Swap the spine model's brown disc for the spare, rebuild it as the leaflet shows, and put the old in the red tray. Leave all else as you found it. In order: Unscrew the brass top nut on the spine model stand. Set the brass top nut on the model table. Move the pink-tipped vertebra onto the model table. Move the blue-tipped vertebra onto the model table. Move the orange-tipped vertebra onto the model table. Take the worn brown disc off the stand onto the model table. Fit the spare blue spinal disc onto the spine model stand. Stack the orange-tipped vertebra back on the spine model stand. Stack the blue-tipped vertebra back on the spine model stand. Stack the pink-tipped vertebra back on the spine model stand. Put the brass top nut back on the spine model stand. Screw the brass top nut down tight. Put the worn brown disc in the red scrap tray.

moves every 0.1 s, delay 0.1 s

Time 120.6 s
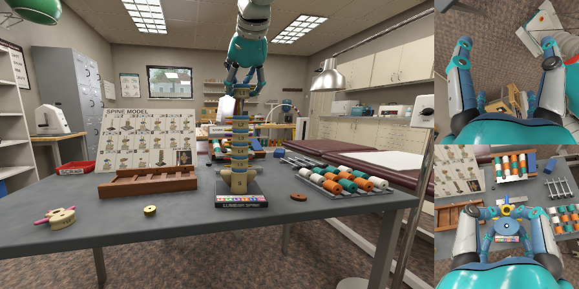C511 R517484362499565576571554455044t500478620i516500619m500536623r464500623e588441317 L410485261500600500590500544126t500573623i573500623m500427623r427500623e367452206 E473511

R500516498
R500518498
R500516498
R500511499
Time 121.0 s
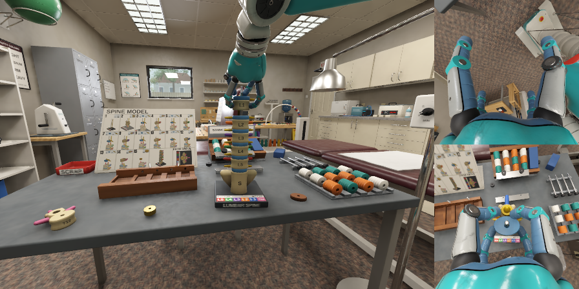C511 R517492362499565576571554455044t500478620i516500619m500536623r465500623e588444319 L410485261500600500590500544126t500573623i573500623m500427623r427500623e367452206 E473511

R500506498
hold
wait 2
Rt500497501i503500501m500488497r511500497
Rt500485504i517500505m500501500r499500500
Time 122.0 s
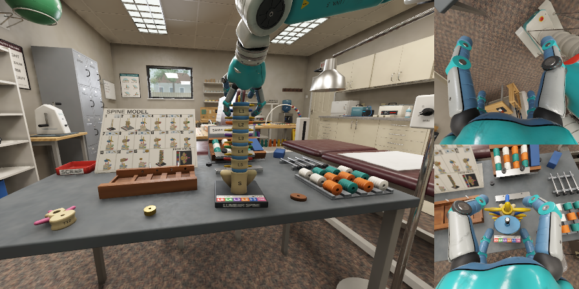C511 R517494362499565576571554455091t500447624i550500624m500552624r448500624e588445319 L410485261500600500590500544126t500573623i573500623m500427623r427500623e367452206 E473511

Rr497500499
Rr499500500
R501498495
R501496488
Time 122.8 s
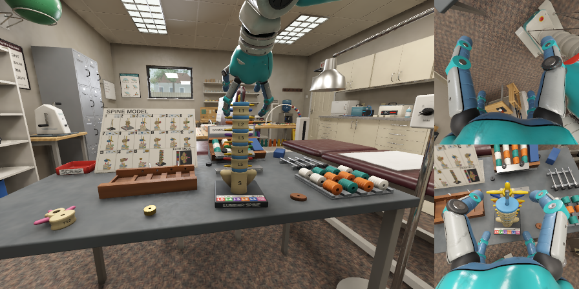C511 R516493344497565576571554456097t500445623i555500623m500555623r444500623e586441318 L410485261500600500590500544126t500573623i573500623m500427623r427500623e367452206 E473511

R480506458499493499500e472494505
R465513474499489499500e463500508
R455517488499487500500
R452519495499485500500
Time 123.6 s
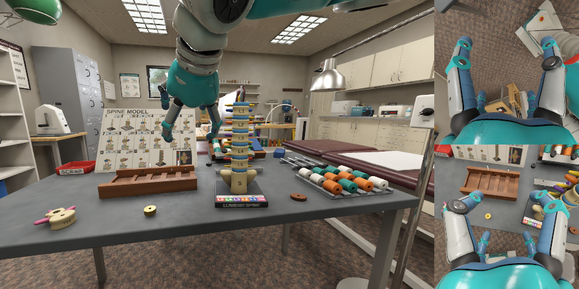C511 R480506334472566569583553484097t500445623i555500623m500555623r444500623e557447324 L410485261500600500590500544126t500573623i573500623m500427623r427500623e367452206 E473511

R452518499500484500500e472515502
R451518499499485500500
R451517499499485500500
R451518499500484500500
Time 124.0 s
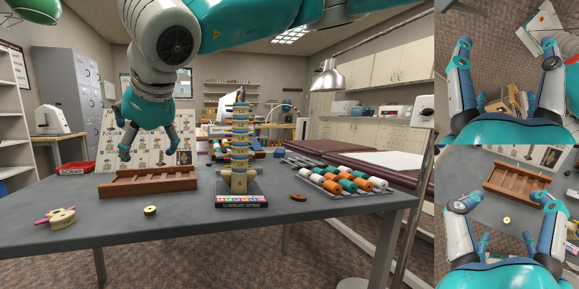C511 R455516334456567559585552505097t500445623i555500623m500555623r444500623e544455325 L410485261500600500590500544126t500573623i573500623m500427623r427500623e367452206 E473511

R452518500500484501500
R452518500500485501500e472517494
R451518500499485500500
R451516499499485500500
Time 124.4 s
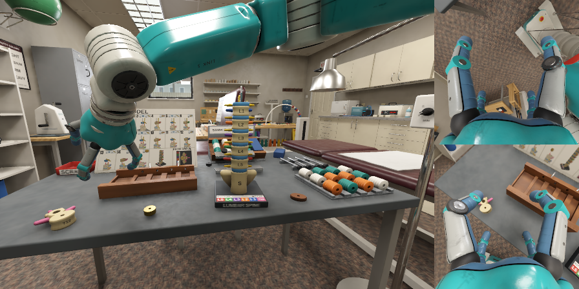C511 R436523335445568549583552521097t500445623i555500623m500555623r444500623e532463322 L410485261500600500590500544126t500573623i573500623m500427623r427500623e367452206 E473511

R453518499500485500500
R455521500500486500500
R461526500500488500500
R471532500500491501500
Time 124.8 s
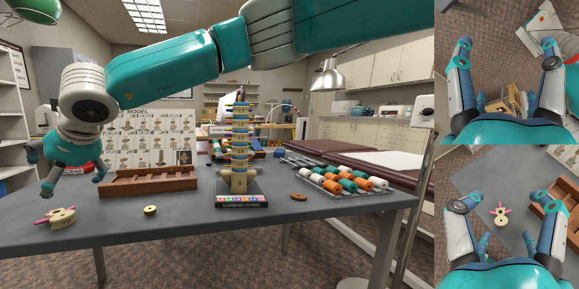C511 R417534335437568536577551538097t500445623i555500623m500555623r444500623e518473316 L410485261500600500590500544126t500573623i573500623m500427623r427500623e367452206 E473511

R483531500500494501500
R493524500
R498516499
hold
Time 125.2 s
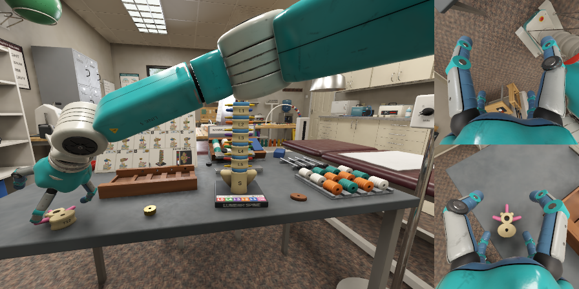C511 R412545334434568533575552542097t500445623i555500623m500555623r444500623e513483312 L410485261500600500590500544126t500573623i573500623m500427623r427500623e367452206 E473511

R501500500500500500500
R501498500
hold
R500502501t500509500i492500500m500491500r508500500
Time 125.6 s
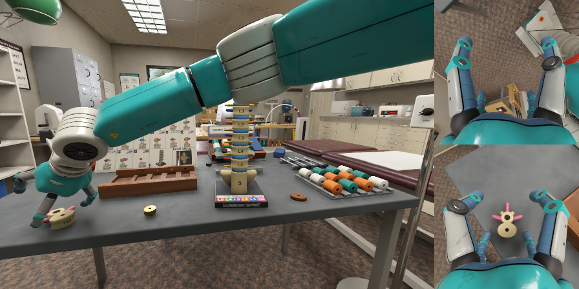C511 R412546335434568533575552542097t500445623i555500623m500555623r445500623e514483312 L410485261500600500590500544126t500573623i573500623m500427623r427500623e367452206 E473511

R500509501t500513500i488500500m500488500r511500500
R500515500i488500500m500488500r511500500
R500515500i488500500m500488500r512500500
R500511499t500503500i490500500m500490500r512500500
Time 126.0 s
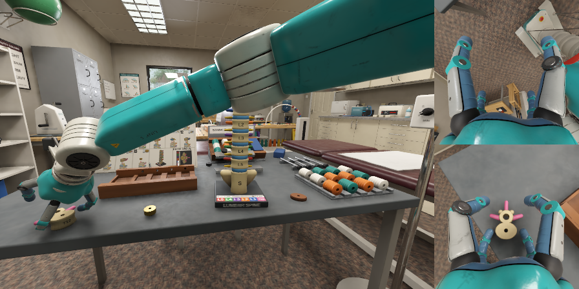C511 R412552335435568533575552542070t500457623i541500623m500541623r458500623e513487311 L410485261500600500590500544126t500573623i573500623m500427623r427500623e367452206 E473511

Rt500503500i495500500m500495500r505500500
R500500499t500504500i496500500m500496500r505500500
Rt500505500m500501500r499500500
Rt500505500
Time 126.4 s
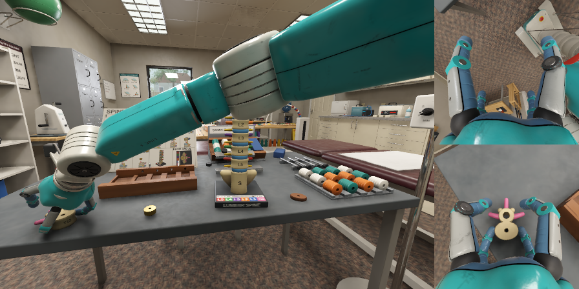C511 R411553335434568533575552542063t500461623i536500623m500538623r461500624e512488311 L410485261500600500590500544126t500573623i573500623m500427623r427500623e367452206 E473511

Rt500503499i495500499m500494499r506500499
Rt500505498i490500497m500488497r512500497
R501499499t500508498i486500496m500483496r517500496
hold
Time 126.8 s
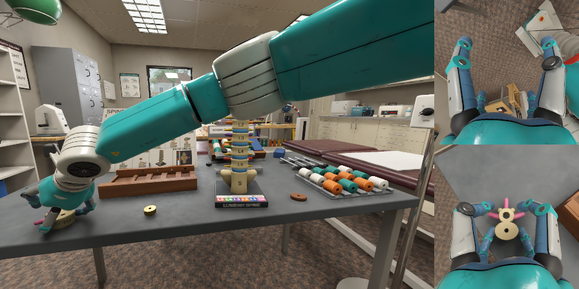C511 R411553335434568533575552542055t500468622i528500621m500536622r464500623e512489311 L410485261500600500590500544126t500573623i573500623m500427623r427500623e367452206 E473511

Rt500497501i507500502m500499501r502500500
R500498500i511500503
hold
Rm500497500r504500500
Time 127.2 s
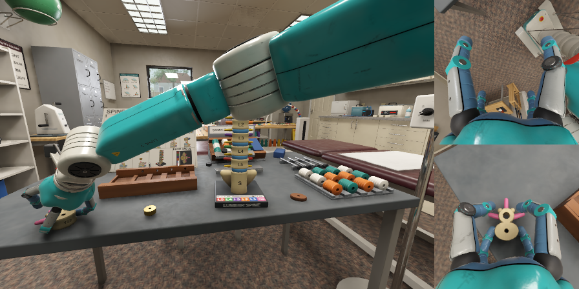C511 R412553335434568533575552542059t500465623i533500623m500537624r463500623e512489311 L410485261500600500590500544126t500573623i573500623m500427623r427500623e367452206 E473511

hold
R500499499t500504500i496500500m500499500r501500500
R500500499
Rt500504500i495500500r500500499e498499499
Rt500504500i496500500
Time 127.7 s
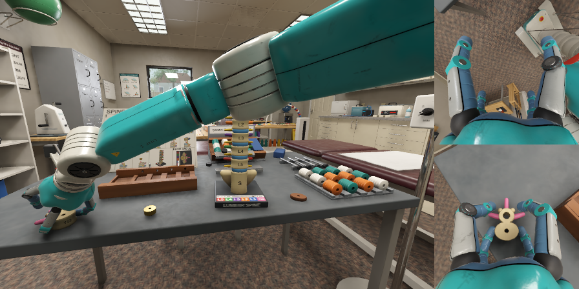C511 R411553335434568533575552542055t500469623i530500623m500538624r462500623e512488310 L410485261500600500590500544126t500573623i573500623m500427623r427500623e367452206 E473511

Rt500504500i496500500
Rt500501500i498500500m500496499r504500500
Rt500503499i494500498m500490498r509500499
Rt500506498i489500496m500485496r514500497
Rt500507497i489500495m500484495r515500496
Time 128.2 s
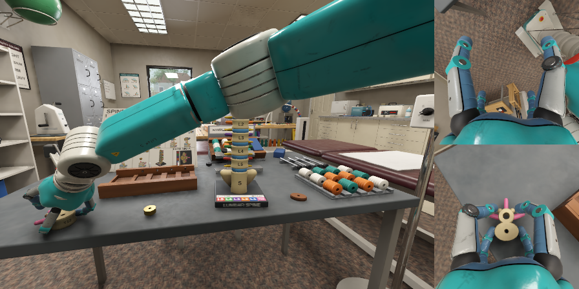C511 R411553335434568533575552542049t500473622i525500622m500536623r463500623e512488310 L410484261500600500590500544126t500573623i573500623m500427623r427500623e367452206 E473511

Rt500507498i490500497m500483496r517500496
R501494500
R501487499m500484496
R501476499i499500500
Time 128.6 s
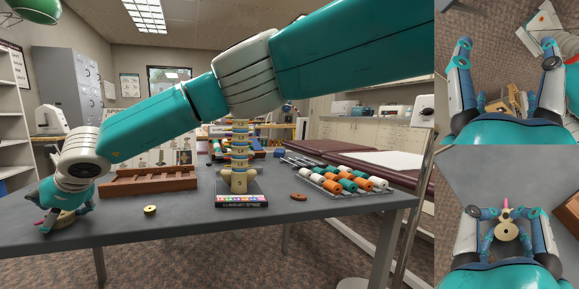C511 R412552335434568533575552542040t500481620i514500618m500534623r464500623e512486311 L410484261500600500590500544126t500573623i573500623m500427623r427500623e367452206 E473511

R500465500
R504456501501502500500
R512453502500505500500e512465510
R521454505500509500500e518462511
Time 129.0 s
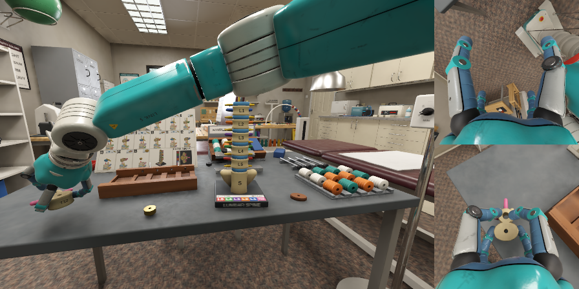C511 R414534336436568535576552539039t500481620i514500618m500534623r464500623e516474315 L410484261500600500590500544126t500573623i573500623m500427623r427500623e367452206 E473511

R530459507501513500500
R535464508501516500500
R537465509500517500500
R538466509500516500500
